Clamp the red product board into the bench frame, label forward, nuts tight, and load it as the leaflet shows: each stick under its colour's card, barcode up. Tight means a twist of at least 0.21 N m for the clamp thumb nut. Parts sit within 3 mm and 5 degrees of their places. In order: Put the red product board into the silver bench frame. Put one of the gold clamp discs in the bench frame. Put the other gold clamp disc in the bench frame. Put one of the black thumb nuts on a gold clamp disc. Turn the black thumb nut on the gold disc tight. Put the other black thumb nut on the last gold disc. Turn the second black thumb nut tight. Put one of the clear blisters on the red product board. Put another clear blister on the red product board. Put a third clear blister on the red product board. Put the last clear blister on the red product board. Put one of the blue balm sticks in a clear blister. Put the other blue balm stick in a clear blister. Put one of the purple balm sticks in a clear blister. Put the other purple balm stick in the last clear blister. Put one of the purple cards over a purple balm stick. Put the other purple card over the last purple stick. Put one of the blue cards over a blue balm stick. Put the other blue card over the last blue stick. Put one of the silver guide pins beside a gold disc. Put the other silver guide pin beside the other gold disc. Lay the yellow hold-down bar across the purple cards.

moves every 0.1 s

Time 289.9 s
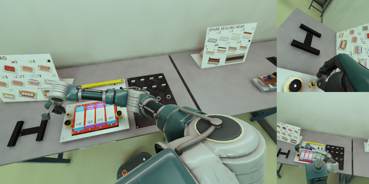C556 R395641313500600500401500513003t514538624i524556625m506557625r490543556l478541551e500607310 E470556

hold
R500500499
R500501499
R500507501
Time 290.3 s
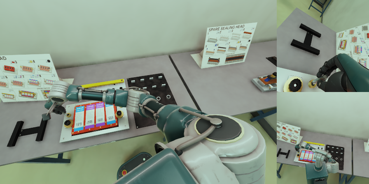C556 R395642313500600500401500513003t514538624i524556625m506557625r490543556l478541551e500607310 E470556

R501513503
R501515502
R500515500
R500515498
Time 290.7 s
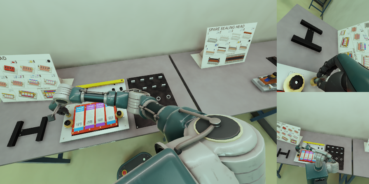C556 R395649314500600500401500513003t514538625i524556625m506557625r490543556l478541551e501609308 E470556

R500513498
R500508499
hold
hold
hold
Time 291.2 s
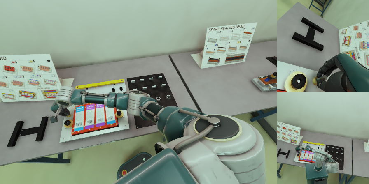C556 R395652314500600500401500513003t514538625i524556625m506557625r490543556l478541551e501610307 E470556

hold
hold
R501499499
hold
hold
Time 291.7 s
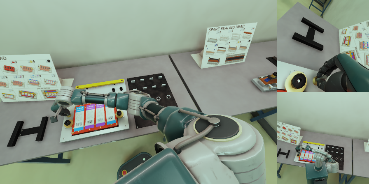C556 R395652314500600500401500513003t514538625i524556625m506557625r490543556l478541551e501610308 E470556

hold
Rt500504499i499497499m500498499
Rt500499500i500499500m500499500
Ri500501500m500501500
Rt500499500i500502500m500502500
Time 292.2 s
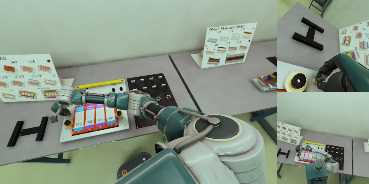C556 R395652314500600500401500513005t514537625i524556626m506557625r490543556l478541551e501610308 E470556

R500499499t500498500i500503500m500503500
Rt500497500i500503500m500503500
Rt501492500i500508500m500508500r500498503l500499502
Rm500506500r500499503l501497503
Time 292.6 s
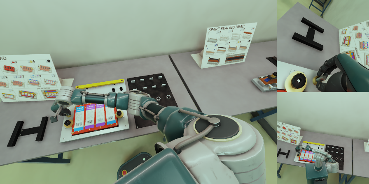C556 R395651314500600500401500513013t514533625i524561626m506562625r490543557l478541552e501610308 E470556

Ri499505500m500503500r500498507l501498505
Rr500499505
Rr500500504
Rr500500502l500500502
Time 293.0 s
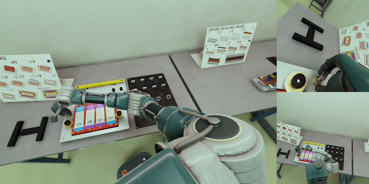C556 R395651314500600500401500513022t515528625i523566626m506565625r490541564l479539557e501610308 E470556

Rm501500500r500500502
Rl500500502
R500499499r500500502
hold
R500496499
R500492498
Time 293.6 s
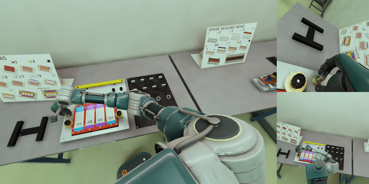C556 R395651314500600500401500513022t515528625i523566626m507565625r490541566l478539559e501610308 E470556

R501487499
R500484499
R503485504500503500500t500495500i500504500m500505500
R508490513500510500500t500491500i500509500m500509500
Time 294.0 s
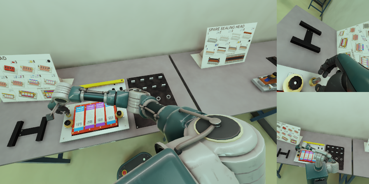C556 R395645315500600500401500515024t515527625i523566626m507566625r490541566l478539559e501608309 E470556

R514496523500515500500
R517500528500517500500
R519501531500519499500
R519501532501519499500
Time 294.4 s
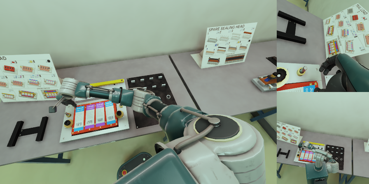C556 R402644327500600499408500539040t515520625i523575626m507574625r490541566l478539559e506610311 E470556

R520502533501519500500
R520503533500519500500
R520503534500519499500e509499505
R519503533501519500500e507498506
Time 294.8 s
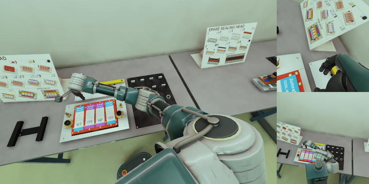C556 R411645342500600500423500564040t515519625i523575626m507574625r490541566l478539559e511610312 E470556

R520503534501519500500
R520503533500519499500
R519503533500519499500
R519503533501519500500
